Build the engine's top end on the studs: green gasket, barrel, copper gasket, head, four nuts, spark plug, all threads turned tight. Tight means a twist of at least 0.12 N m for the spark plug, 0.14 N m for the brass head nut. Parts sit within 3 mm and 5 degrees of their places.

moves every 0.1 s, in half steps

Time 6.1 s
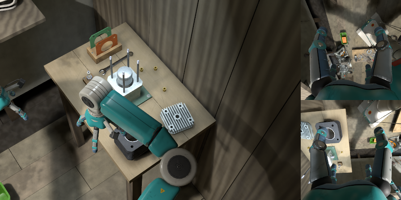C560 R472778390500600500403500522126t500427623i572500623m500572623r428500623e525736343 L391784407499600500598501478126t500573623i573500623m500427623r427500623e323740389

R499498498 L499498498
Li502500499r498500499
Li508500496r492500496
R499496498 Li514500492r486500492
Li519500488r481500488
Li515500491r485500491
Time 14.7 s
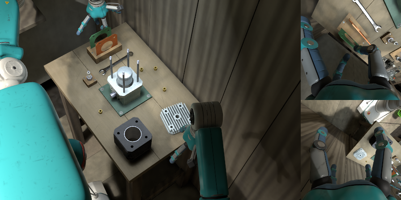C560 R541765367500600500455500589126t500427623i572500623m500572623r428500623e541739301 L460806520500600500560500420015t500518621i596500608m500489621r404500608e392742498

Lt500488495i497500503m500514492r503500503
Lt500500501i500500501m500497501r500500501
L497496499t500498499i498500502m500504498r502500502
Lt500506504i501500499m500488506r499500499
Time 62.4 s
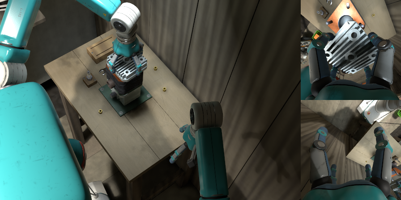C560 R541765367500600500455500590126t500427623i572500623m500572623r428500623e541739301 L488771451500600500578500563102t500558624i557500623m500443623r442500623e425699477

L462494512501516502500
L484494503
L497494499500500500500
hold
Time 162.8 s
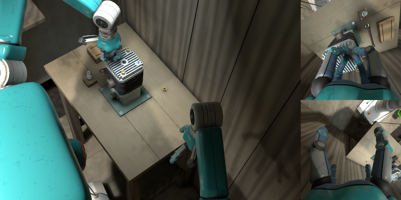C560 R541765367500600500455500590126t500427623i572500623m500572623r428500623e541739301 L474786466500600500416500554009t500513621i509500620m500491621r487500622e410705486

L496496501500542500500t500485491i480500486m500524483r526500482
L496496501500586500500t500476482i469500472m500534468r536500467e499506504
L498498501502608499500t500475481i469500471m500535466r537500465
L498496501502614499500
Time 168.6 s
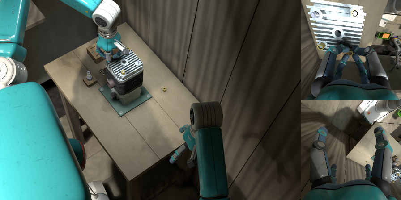C560 R541765367500600500455500590126t500427623i572500623m500572623r428500623e541739301 L474785466500600499504499400015t500513623i515500623m500485623r486500623e408716491

L497498499500474500500t500494497i490500496m500511495r509500495
Lt500489494i482500491m500519491r516500491
Lt500487493i481500489m500520489r517500490
L499496498t500487492i479500487m500522487r518500489
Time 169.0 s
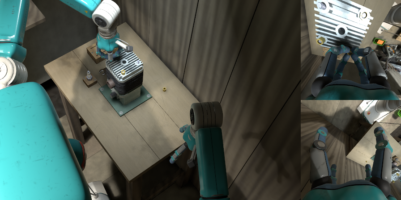C560 R541765367500600500455500590126t500427623i572500623m500572623r428500623e541739301 L474785466500600499516499401009t500510622i512500622m500488622r491500621e408716491

Lt500479484i468500474m500532474r528500477
L499496498500504500500t500479485i468500475m500531475r527500479
L499496498500522500500t500479485i467500473m500532474r527500478
L501494497500546500500t500477482i464500468m500534470r529500474e502496499
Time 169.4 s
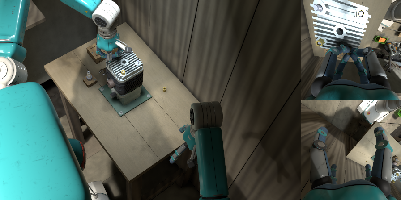C560 R541765367500600500455500590126t500427623i572500623m500572623r428500623e541739301 L474785466499600499505499400007t500509621i513500622m500489622r493500620e408716491

L501494497499558498500t500475480i461500463m500537465r532500470
L501494497499560498500
L501494497501560497500
L503494497501560497500m501537465r531500471
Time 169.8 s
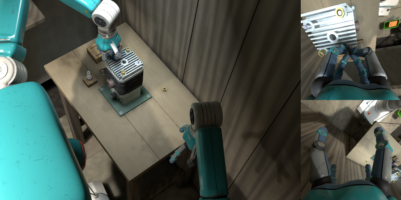C560 R541765367500600500455500590126t500427623i572500623m500572623r428500623e541739301 L474785466500600499462499407006t500508621i513500622m500489621r493500620e408716492

L503494495499560498500
L503494495500560500500e504498499
L503494495500560500500
L502494493499562498500
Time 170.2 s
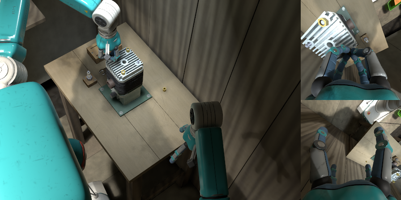C560 R541765367500600500455500590126t500427623i572500623m500572623r428500623e541739301 L474785467499600499427499432006t500508621i513500622m500489621r493500620e408717492

L502494493499562498500
L502494493499560498500i461500462m501537465
L501494491500560500500t501476480m501537465
L501494491501562497500t501476480m502537465e504498499
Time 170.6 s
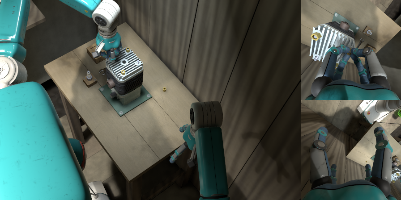C560 R541765367500600500455500590126t500427623i572500623m500572623r428500623e541739301 L474786467499600499405499470006t500508621i512500622m500489621r493500620e408719493

L501494491499562498500t501476480m502537465e502498499
L499494490499560498500t501476480m502537465r531500472e502500499
L499494490500560500500t501476480m502537465
L499494490500558500500t501476481m502537465
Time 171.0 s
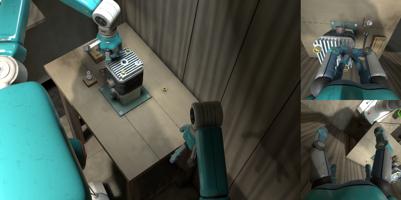C560 R541765367500600500455500590126t500427623i572500623m500572623r428500623e541739301 L474786467500600499401500513006t500508621i512500622m500489621r493500620e408719493

L499494490500540500500t501476481m502537465
Lt501476481m502537465
Lt501476481m502537465
Lt501476480m502537464
Lt501480485i466500471m502532473r526500479
L496492489t500492495i484500491m501514492r511500493
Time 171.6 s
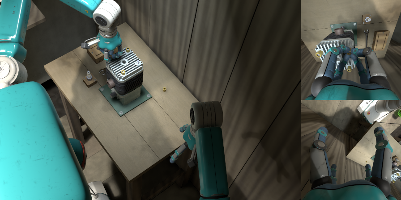C560 R541765367500600500455500590126t500427623i572500623m500572623r428500623e541739301 L474785467500600499403500524006t500509621i513500622m500489622r493500620e408719493

Lt500501500i501500500m500499500r499500500
L497492490t500502500i502500500m500498500r499500500
L497490490499498498500t500502500i503500500m500498500r498500500
L498492492500464500500t500502499i503500500m500499499r499500499
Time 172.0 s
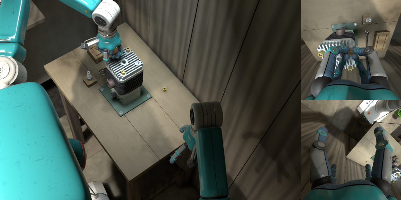C560 R541765367500600500455500590126t500427623i572500623m500572623r428500623e541739301 L474784466500600499402500521013t500512622i515500622m500486622r487500622e408719493

L499496496500422500500i502500500r501500498
L497498499500402500500e501490496
L497498499498398501500r503500498
L497496499498396501500r503500498
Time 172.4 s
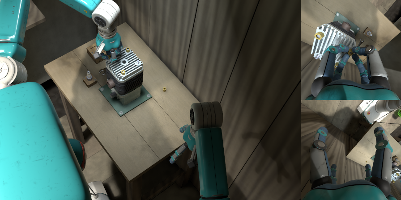C560 R541765367500600500455500590126t500427623i572500623m500572623r428500623e541739301 L474784466500600499413500451015t500513621i516500622m500485622r487500621e408717492

L498498501501396502500
L500498500501398502500r502500499e503490495
L499496498500398500500t500501502i499500501m500497501r497500503
L497496499500396500500t500500502i497500501r494500503
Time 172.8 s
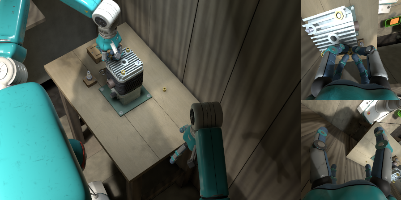C560 R541765367500600500455500590126t500427623i572500623m500572623r428500623e541739301 L474784466500600500471500404017t500514622i516500623m500484622r487500621e408716491

L497498499500402500500t500499502r494500503
L500498500500436500500t500497501i495500500e503492497
L499498498500476500500t500499499i496500498m500503499r503500499
Lt500495496i490500494m500510495r511500495
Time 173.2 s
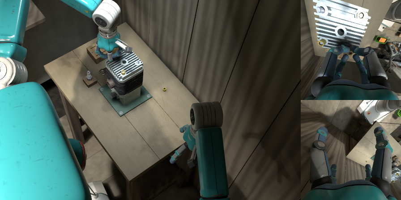C560 R541765367500600500455500590126t500427623i572500623m500572623r428500623e541739301 L474784466500600500509500400015t500512622i513500623m500484622r485500622e408715491

L496498499500500500500t500491494i484500490m500517492r518500491
Lt500490494i483500489m500516491r517500490
Lt500496498i490500494m500508496r507500496
Lm500508496r508500496
L497500497501502502500t500498499i489500494m500509495r509500495
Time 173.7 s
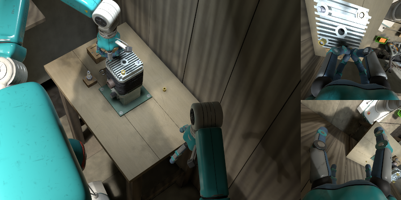C560 R541765367500600500455500590126t500427623i572500623m500572623r428500623e541739301 L474784466500600500510500400004t500507619i509500620m500489620r491500620e408715491

L497500497501522502500t500497498i488500493m500511494r510500494
L497500497500544500500t500496497i487500492m500512493r512500493
L495500497500556500500t500495497i486500491m500513492r513500492
L497500497500558500500i485500491m500514492r514500492
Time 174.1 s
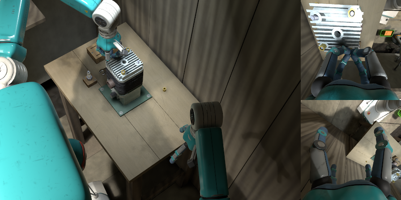C560 R541765367500600500455500590126t500427623i572500623m500572623r428500623e541739301 L474784466500600500484500401004t500507619i509500620m500489620r491500620e408716491

L497500499500558500500t500494496i484500489m500515491r515500490
L497500499500560500500t500493496i483500489m500516490r516500490e500500500
L497500497500560500500t500492495i482500488m500517489r517500489
L497500497500558500500i481500487m500518488r518500488
